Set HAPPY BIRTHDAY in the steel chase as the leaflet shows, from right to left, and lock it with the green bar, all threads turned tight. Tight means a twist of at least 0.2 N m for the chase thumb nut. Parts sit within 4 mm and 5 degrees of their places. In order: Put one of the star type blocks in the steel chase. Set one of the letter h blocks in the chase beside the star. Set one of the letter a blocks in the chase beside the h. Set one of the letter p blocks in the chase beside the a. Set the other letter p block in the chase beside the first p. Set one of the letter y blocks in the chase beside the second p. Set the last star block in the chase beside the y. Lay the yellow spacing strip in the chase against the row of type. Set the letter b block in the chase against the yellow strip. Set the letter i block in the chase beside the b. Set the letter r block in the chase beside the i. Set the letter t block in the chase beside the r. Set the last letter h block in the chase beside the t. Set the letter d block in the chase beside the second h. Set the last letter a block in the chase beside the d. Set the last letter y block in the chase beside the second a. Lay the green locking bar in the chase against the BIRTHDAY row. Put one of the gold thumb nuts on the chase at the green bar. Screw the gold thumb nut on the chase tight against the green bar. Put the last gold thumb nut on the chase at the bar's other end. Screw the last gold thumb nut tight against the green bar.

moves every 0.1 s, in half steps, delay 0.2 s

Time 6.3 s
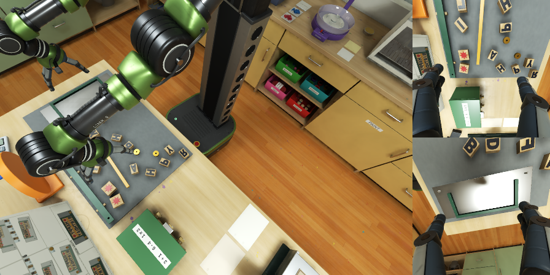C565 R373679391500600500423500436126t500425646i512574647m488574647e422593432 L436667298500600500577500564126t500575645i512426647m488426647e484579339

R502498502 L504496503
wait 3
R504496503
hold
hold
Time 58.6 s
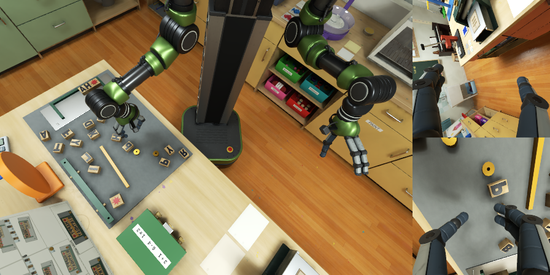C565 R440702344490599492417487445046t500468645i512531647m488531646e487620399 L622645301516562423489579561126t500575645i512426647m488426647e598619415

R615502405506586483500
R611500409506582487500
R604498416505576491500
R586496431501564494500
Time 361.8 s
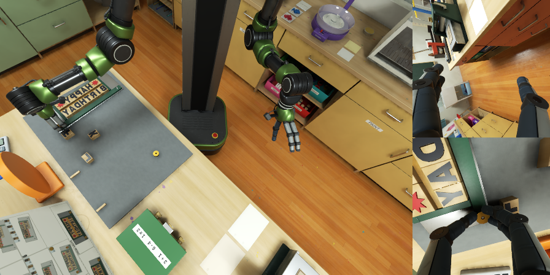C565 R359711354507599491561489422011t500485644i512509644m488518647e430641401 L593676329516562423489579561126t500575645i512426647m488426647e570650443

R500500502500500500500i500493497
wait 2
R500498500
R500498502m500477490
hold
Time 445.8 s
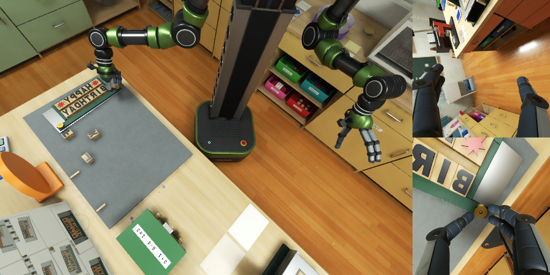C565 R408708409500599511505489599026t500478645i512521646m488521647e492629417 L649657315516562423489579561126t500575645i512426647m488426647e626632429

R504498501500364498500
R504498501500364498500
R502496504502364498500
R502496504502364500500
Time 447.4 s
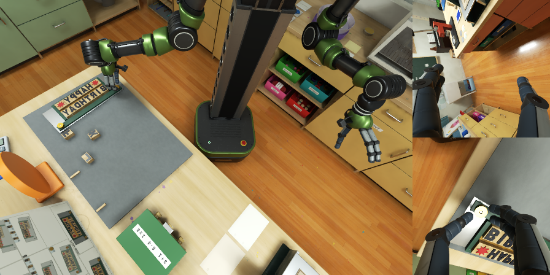C565 R408708410501599488504488401028t500477645i512522646m488522647e491628412 L649657315516562423489579561126t500575645i512426647m488426647e626632429

R500500500501370504500
R500506500501384504500
R498510502501406504500
R500512502500430502500
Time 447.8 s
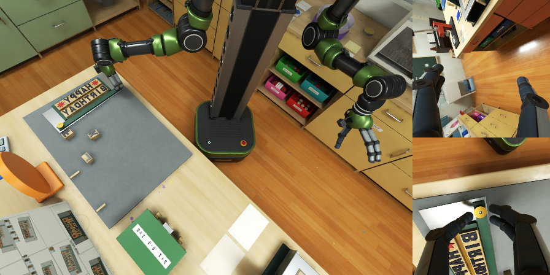C565 R408708409510599492575488435028t500477645i512522646m488522647e499630414 L649657316516562423489579561126t500575645i512426647m488426647e626632429

R500510500498456502500
R500506500498478502500
R500502502
R502500502500498500500
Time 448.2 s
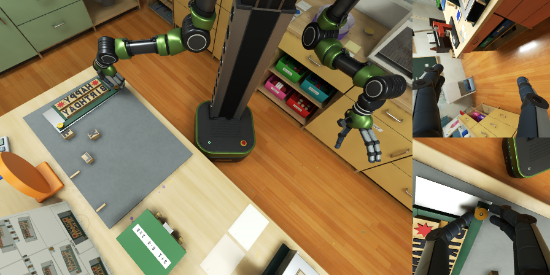C565 R408710409511599497597489477028t500477645i512522646m488522647e502631415 L649657316516562423489579561126t500575645i512426647m488426647e626632429

hold
hold
R500502500t500505500i500495500m500494500
R500504500
R502504502500502500500t500505500i500495500m500494500
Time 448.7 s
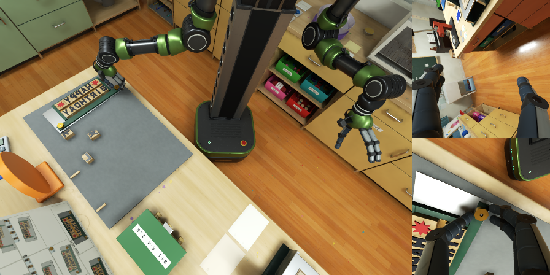C565 R408711409511599497597489480028t500477645i512522646m488522647e502631415 L649657316516562423489579561126t500575645i512426647m488426647e626632429

Rt500499500i500495500m500494500
R502500502t500499500i500495500m500499500
R502500502500502500500t500502499i500499500m500498499
Rt500512496i500495498m500493497
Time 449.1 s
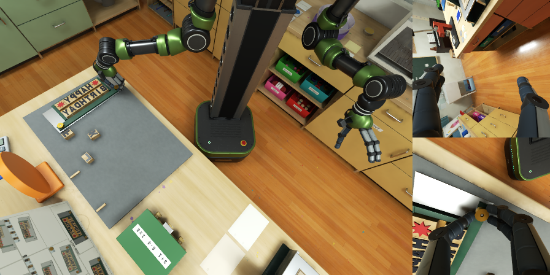C565 R407711409511599497597489480019t500480646i512517647m488517647e502631415 L649657316516562423489579561126t500575645i512426647m488426647e626632429

R500500502500504500500t500519493i500490496m500487495
R500498502500512500500
R502498502500522500500t500516494i500490496m500487495
R502498502500530500500t500517493i500488495m500485494
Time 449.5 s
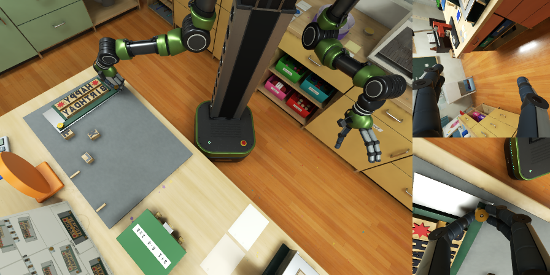C565 R407711409511599497597489478017t500482645i512515646m488516647e501631415 L649657316516562423489579561126t500575645i512426647m488426647e626632429

R502498502500534500500t500515494i500490496m500486495
R502498502500536500500
R502498502500538500500m500487495
R502498502500538500500
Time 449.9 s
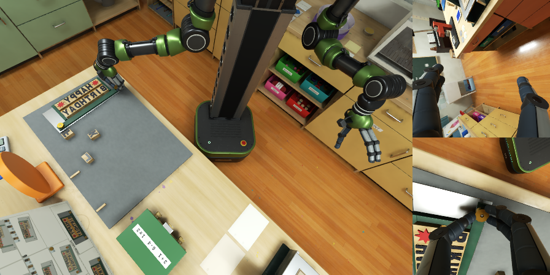C565 R407711409510599496593489464015t500483645i512515646m488516647e501631414 L649657316516562423489579561126t500575645i512426647m488426647e626632429

R502498502500538500500
R502498502500538500500t500516494i500489496m500486495
R502498502500538500500t500518492i500488495m500485494
R502498502500538500500t500519491i500486494m500483493
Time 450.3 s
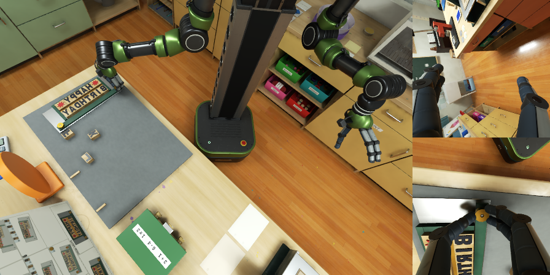C565 R407711410509599494582489444015t500483645i512515646m488516647e499630414 L649657316516562423489579561126t500575645i512426647m488426647e626632429

R502498502500538500500t500520491i500486494m500482493
R502496502500538500500
R502498500500538500500m500481492
R500498500500538500500
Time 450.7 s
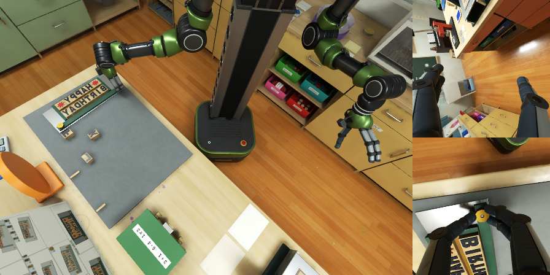C565 R408711410507599492567489427014t500484644i512514646m488516647e498630413 L649657316516562423489579561126t500575645i512426647m488426647e626632429

R500498500500536500500
R500498500500526500500
hold
hold
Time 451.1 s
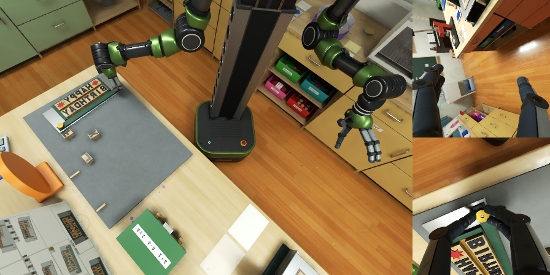C565 R408711410505599490550489414014t500484644i512513646m488516647e496629413 L649657316516562423489579561126t500575645i512426647m488426647e626632429

hold
Rt500515494i500491496m500485494
Rt500505498i500497499m500495498
R500498500498500500500t500499500i500501500m500501500
R500498500498498500500t500498500i500502500m500502500
R500494500500490500500t500497500i500503500m500503500
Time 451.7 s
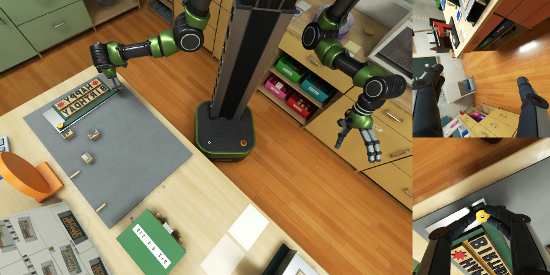C565 R408711410505599490545489411015t500483644i512513646m488517647e495629413 L649657316516562423489579561126t500575645i512426647m488426647e626632429

R498488500500480500500t500497500i500504500m500503500
R498486500500462500500
R500488500500444500500t500499500
R502494500500426500500i500503500m500502499
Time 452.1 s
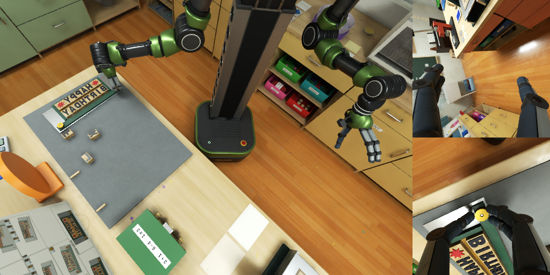C565 R408710410505599490551489415022t500479645i512517646m488520647e496629413 L649657316516562423489579561126t500575645i512426647m488426647e626632429

R502498500500414500500t500499501m500501500
R500500500500414502500i500503501m500501500
R498504500500424502500t500499501
R500506502500442502500t500499500
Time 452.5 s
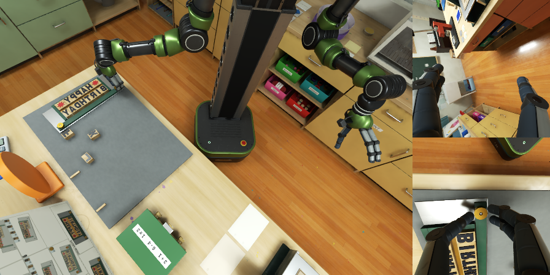C565 R408709409510599493583488445026t500478645i512520646m488522647e499630414 L649657316516562423489579561126t500575645i512426647m488426647e626632429

R500506502500458502500
R500504502500476500500
R500502502
hold
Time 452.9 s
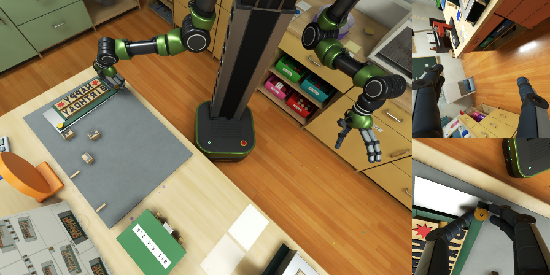C565 R407711409511599497597489476028t500477645i512522647m488522647e501631414 L649657316516562423489579561126t500575645i512426647m488426647e626632429

R502500502498500500500
hold
hold
R502500500t500504500i500495500m500495500
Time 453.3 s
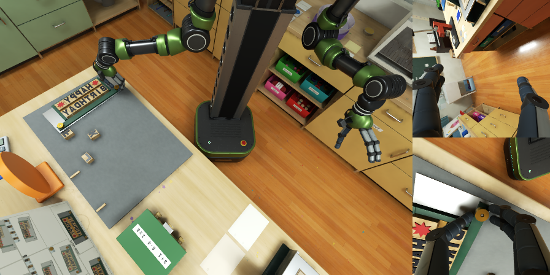C565 R407711409511599497597489479028t500477645i512522647m488522647e501631415 L649657316516562423489579561126t500575645i512426647m488426647e626632429

Rt500505500
Rt500505500i500494500m500494500
R502500502500502500500t500505500i500494500m500494500
Rt500499500i500494500m500494500
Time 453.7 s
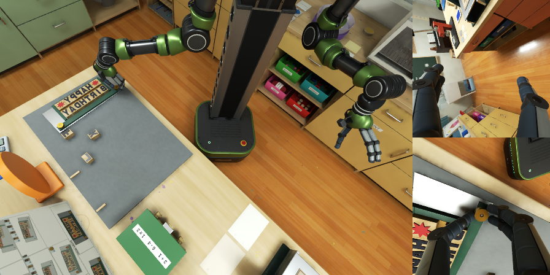C565 R408711409511599497597489479020t500481645i512518647m488518647e501631415 L649657316516562423489579561126t500575645i512426647m488426647e626632429

Rt500501499i500498499m500498499
R500500500500502500500t500510496i500493497m500493497
R500500500500504500500t500519492i500488494m500488494
R500498502500512500500t500524489i500483493m500484493
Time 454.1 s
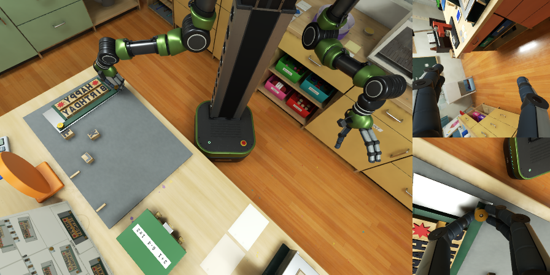C565 R408711409511599497597489478018t500480646i512515647m488515647e501631415 L649657316516562423489579561126t500575645i512426647m488426647e626632429

R500498502500522500500t500522490
R502498502500530500500
R502498502500534502500
R502498502500538502500m500484493
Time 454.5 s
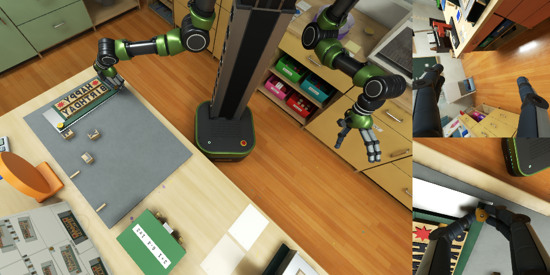C565 R408711409511599496595488470014t500483644i512514646m488514646e501631414 L649657316516562423489579561126t500575645i512426647m488426647e626632429

R502498502500538500500
R502498502500532500500
R502498502500522500500
R502498500500516500500
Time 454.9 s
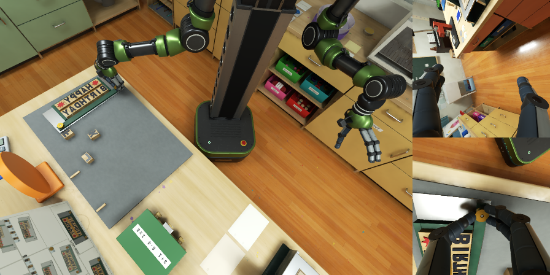C565 R408711410509599494586489451014t500483644i512514646m488515646e500631414 L649657316516562423489579561126t500575645i512426647m488426647e626632429

R502498500500514500500
R502498500500516500500
R502498500500514500500
R500498500500512500500
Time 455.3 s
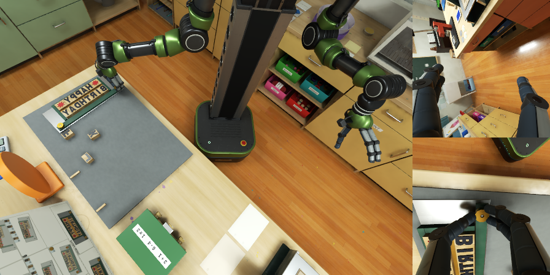C565 R408711410509599494582489444014t500483644i512514646m488515646e500630414 L649657316516562423489579561126t500575645i512426647m488426647e626632429

hold
hold
Rt500520491i500485494m500481492
hold
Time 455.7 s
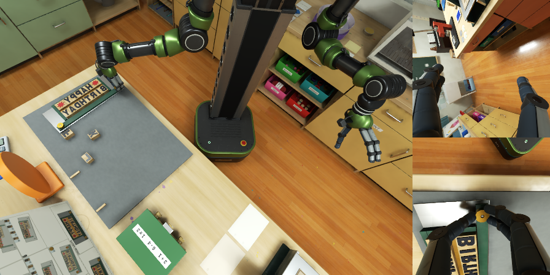C565 R408711410508599493579489439015t500483644i512513646m488516646e499630414 L649657316516562423489579561126t500575645i512426647m488426647e626632429

R500498500500500500500
hold
hold
hold
Rt500518493i500488495m500484494
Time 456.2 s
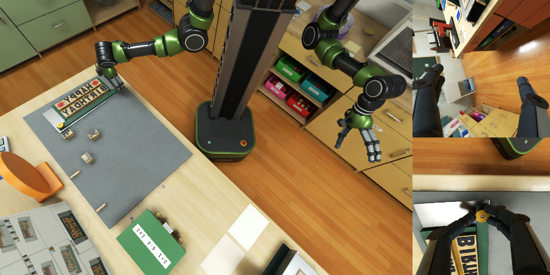C565 R408711410509599493579489440015t500483644i512513646m488516646e499630414 L649657316516562423489579561126t500575645i512426647m488426647e626632429

R502498498498502500500t500508498i500495498m500493498
Rt500499500i500501500m500501500
Rt500498500i500502500m500502500
R500492498t500497500i500503500m500503500
R500484498t500497500i500504500m500504500
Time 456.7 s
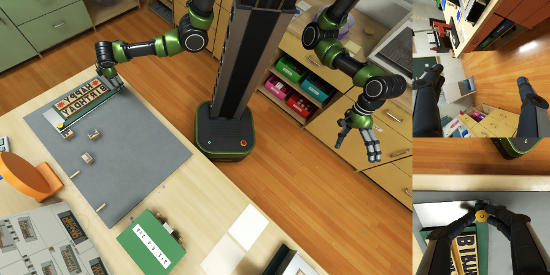C565 R408711410508599493579489439018t500481645i512514646m488517647e499630414 L649657316516562423489579561126t500575645i512426647m488426647e626632429

R500472500t500496500i500507500m500505500
R502466502
R502472504
hold
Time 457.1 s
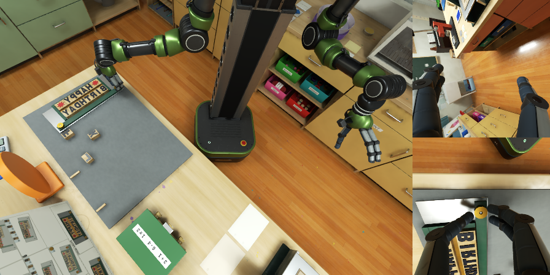C565 R408709409508599493578489439025t500478645i512519647m488521647e500630414 L649657315516562423489579561126t500575645i512426647m488426647e626632429

hold
hold
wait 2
R500488502t500496500i500504500m500505500
R500478500t500487500i500513500m500513500
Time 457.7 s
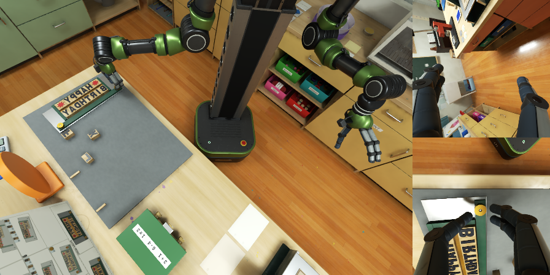C565 R408706409508599493578489439030t500476645i512523647m488523647e501631414 L649657316516562423489579561126t500575645i512426647m488426647e626632429

R494466497t500486500i500514500m500514500
R487456492
R474438485502500502500
R465420480505500505500
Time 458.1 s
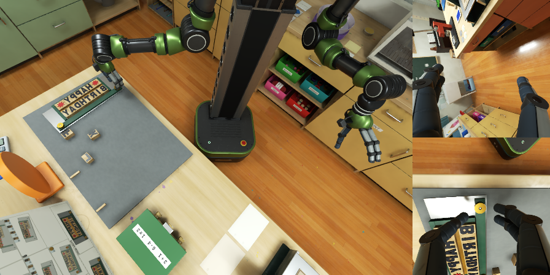C565 R407703409508599493578489439050t500466645i512533647m488533647e501631414 L649657316516562423489579561126t500575645i512426647m488426647e626632429

R454402474507500509500
R450390470507500511500
R450390470507500509500
R454396474507500507500
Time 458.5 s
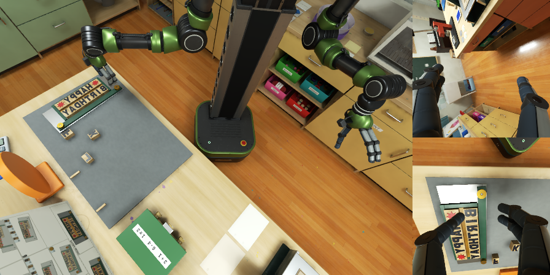C565 R402691406505600495579493439059t500461645i512537647m488537647e497630413 L649657316516562423489579561126t500575645i512426647m488426647e626632429

R461414479505500505500
R470432484
R483460490
R494480497
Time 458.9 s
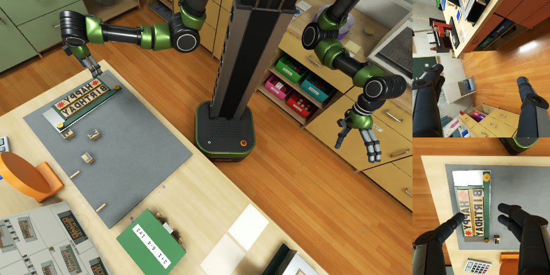C565 R393673401500600499579499438059t500461645i512538647m488537647e490628410 L649657315516562423489579561126t500575645i512426647m488426647e626632429

hold
hold
hold
hold
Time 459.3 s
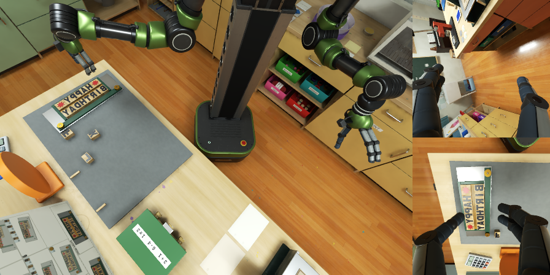C565 R391668399500600500579500438059t500461645i512538647m488537647e487627409 L649657315516562423489579561126t500575645i512426647m488426647e626632429

hold
hold
hold
hold
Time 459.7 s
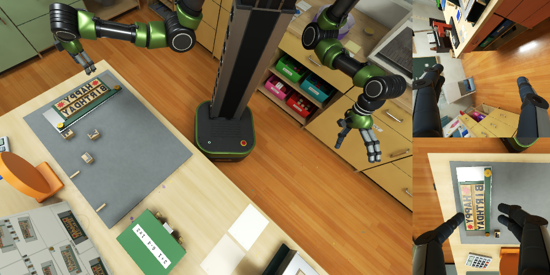C565 R391668400500600500579500438059t500461645i512538647m488537647e487627409 L649657315516562423489579561126t500575645i512426647m488426647e626632429

hold
hold
hold
hold
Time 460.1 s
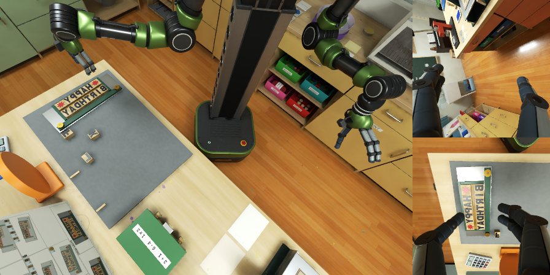C565 R391668400500600500579500438059t500461645i512538647m488537647e487627409 L649657315516562423489579561126t500575645i512426647m488426647e626632429

done
